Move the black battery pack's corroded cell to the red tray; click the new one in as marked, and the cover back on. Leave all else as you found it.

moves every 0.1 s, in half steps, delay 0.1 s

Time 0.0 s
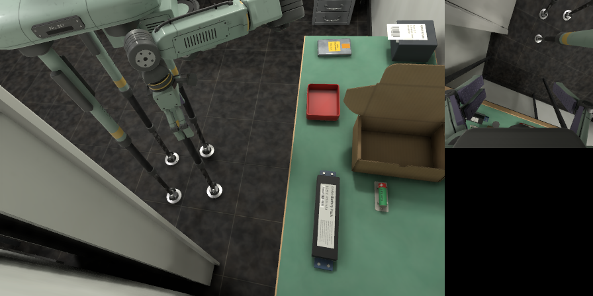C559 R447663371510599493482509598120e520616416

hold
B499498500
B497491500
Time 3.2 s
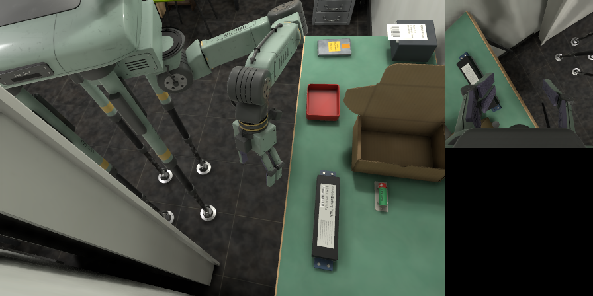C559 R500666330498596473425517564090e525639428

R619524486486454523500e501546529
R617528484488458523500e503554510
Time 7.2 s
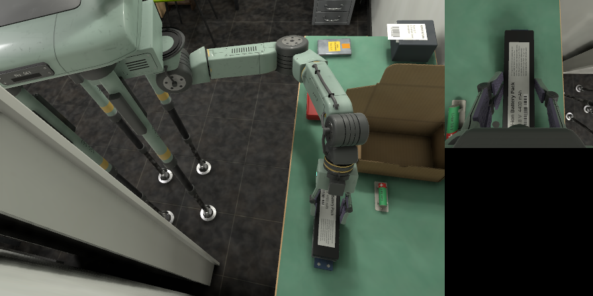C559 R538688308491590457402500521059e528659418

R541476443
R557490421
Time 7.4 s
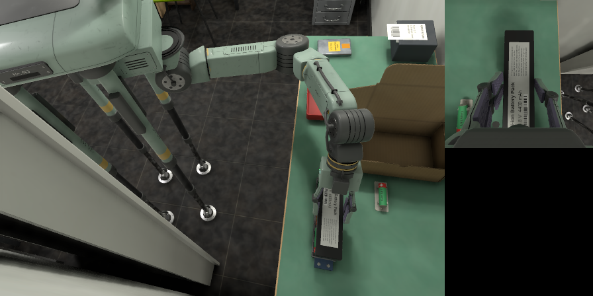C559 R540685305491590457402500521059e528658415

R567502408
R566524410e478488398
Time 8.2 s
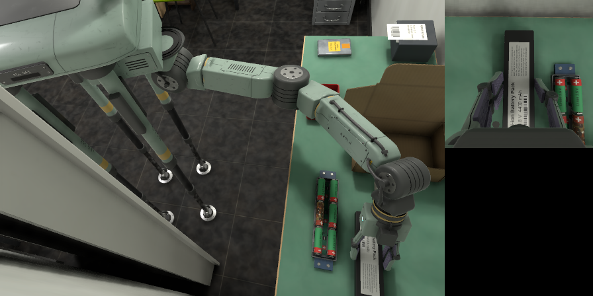C559 R558694280491590457402500521059e522657385

R500504500
hold
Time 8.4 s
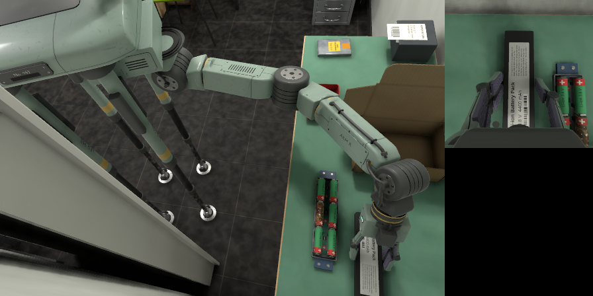C559 R559696280491590457402500521068e522658384

hold
hold
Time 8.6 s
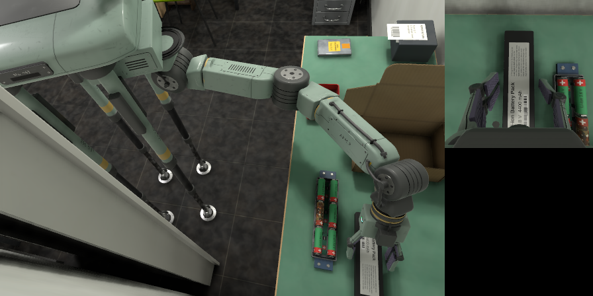C559 R559696280491590457402500521076e522658385

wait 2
R498476501
R492454509501500497500
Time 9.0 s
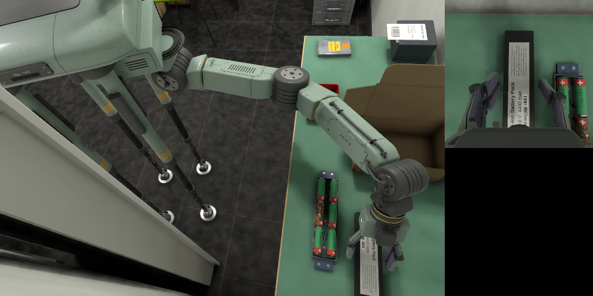C559 R559696280491590457402500521076e522658385

R467448535504498492500e516472552
R441462567509498489460
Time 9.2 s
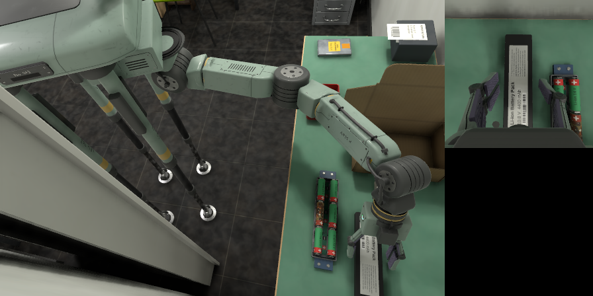C559 R557689281492590458402501521076e524654389

R422478592512498492460
R416492593511500501460e515498596
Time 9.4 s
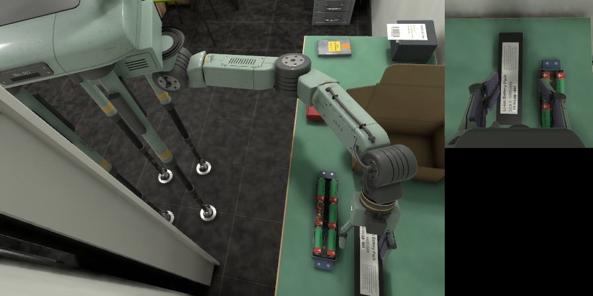C559 R552686287496592460402504520075e525653395

R427504582508502506460
R443510564507502508461
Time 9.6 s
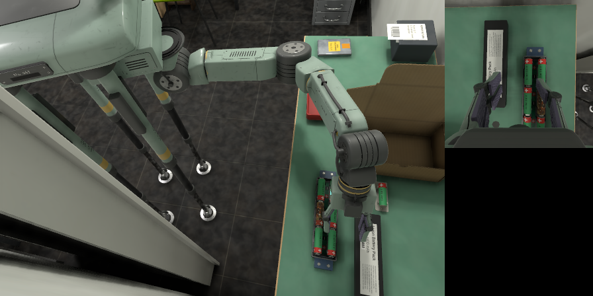C559 R543685297497593463402505520063e527653405

R463512541504502507500
R479510521504502505500
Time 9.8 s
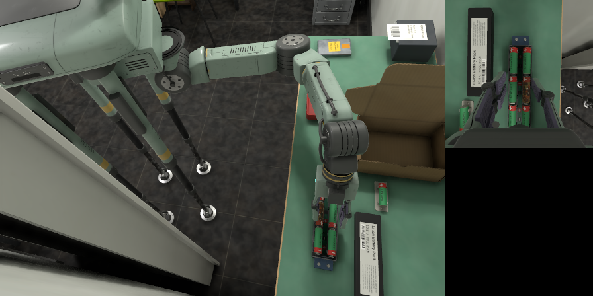C559 R536686305495594465402502520045e528654412

hold
hold
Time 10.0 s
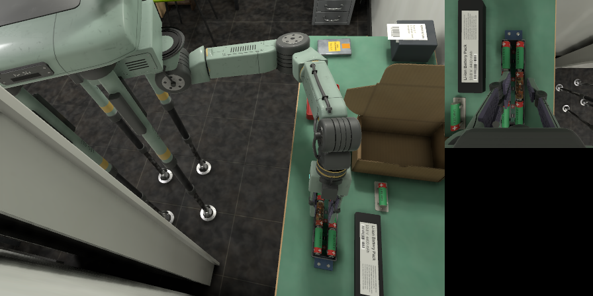C559 R534687307494594466402501521027e528655414

R500500500
hold
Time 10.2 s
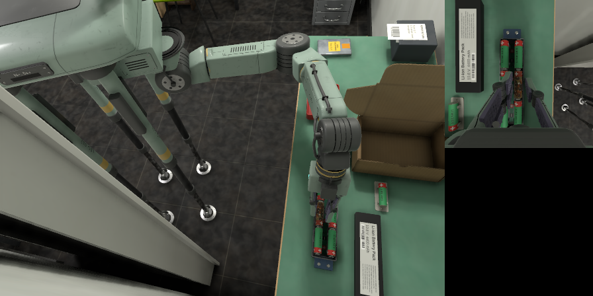C559 R534687307493594467402500521024e528655414

hold
R500516500
R501530502
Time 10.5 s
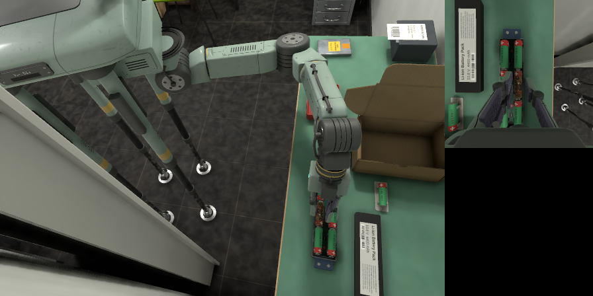C559 R534688307493594467402500521024e528656414

R501536502
R500532500500500500476e500512506
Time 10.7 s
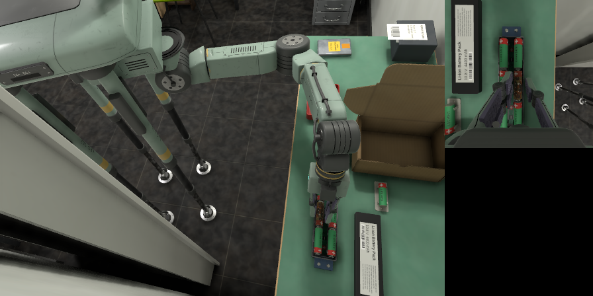C559 R534690307493594467402500521024e528657414

R500520500
R502506499
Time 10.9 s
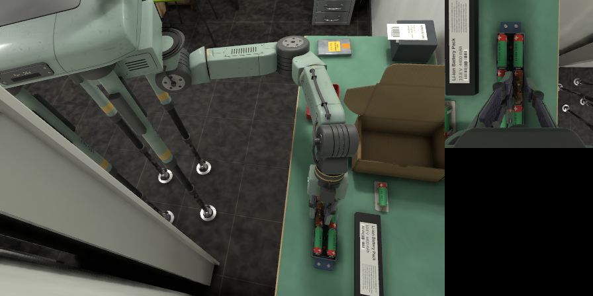C559 R534694307493594467402500521023e528659415

hold
hold
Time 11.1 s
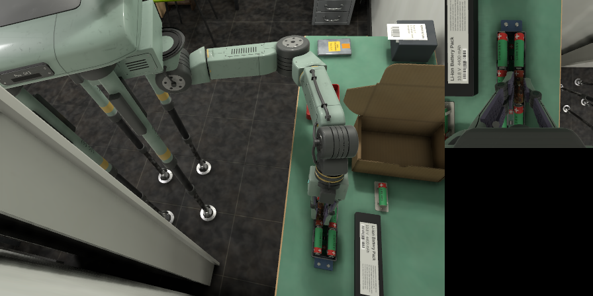C559 R534695307493594467402500521018e528659415

hold
R500488500
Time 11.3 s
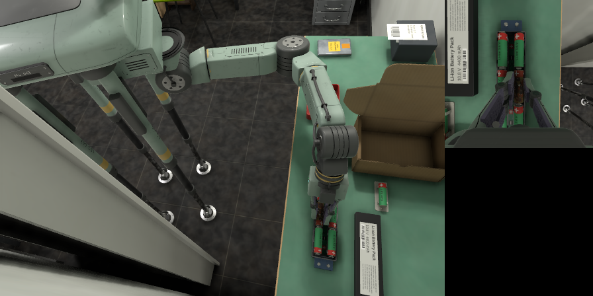C559 R534695307493594467402500521017e528659415

R498474501
R499448503
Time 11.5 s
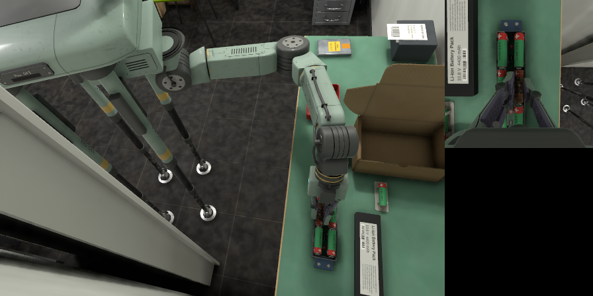C559 R534694307493594467402500521017e528658415

R495430512499494498500
R490426541501478491500e497444537
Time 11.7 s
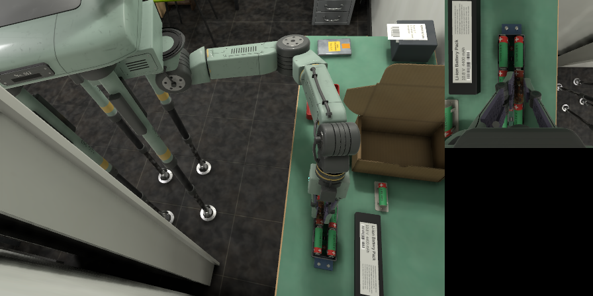C559 R534689308493594467402500521017e528656414

R484428574504462486500
R482440604503450484500
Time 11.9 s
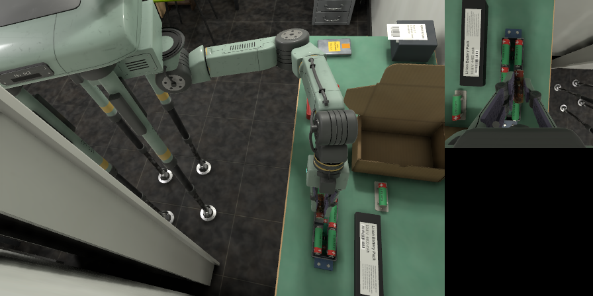C559 R533682311498594467401503514017e527651418

R487460619503442484500
R497478625500438487500e471462608
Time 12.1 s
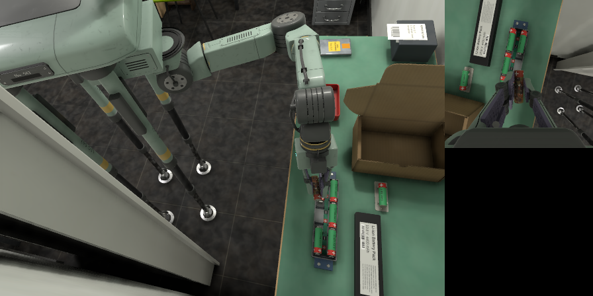C559 R531674322510594468401509496017e526645427

R505486628496438489500
R514492632494438494500
